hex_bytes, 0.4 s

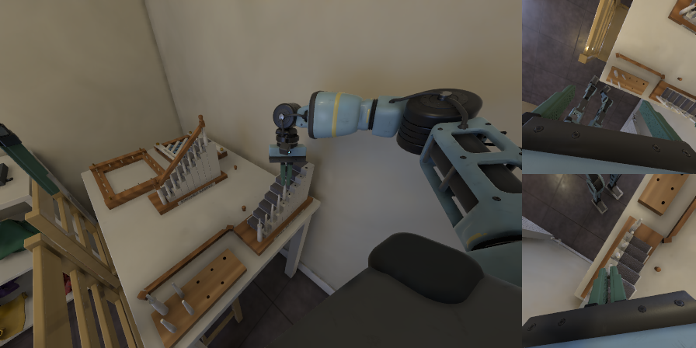R 82 378 445, 2 96 -26, -100 1 -1, 6. L -320 155 124, 0 100 0, 54 0 84, 110. Base. Head -29 38. Camera 606, 0 62 79, 100 0 0

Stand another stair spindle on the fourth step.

7D0800884800800800FFF800800800800800800000800800800800800
